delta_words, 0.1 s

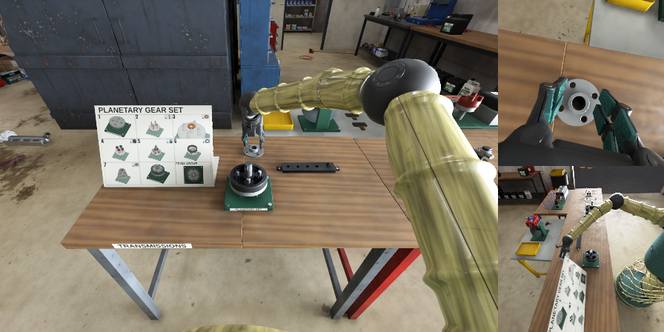R 21 543 834, 5 93 37, 99 0 -14, 58. Base. Camera 1449, 0 64 77, 100 0 0

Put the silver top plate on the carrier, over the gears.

R right 1 down 15 tipaway 0 B500500500
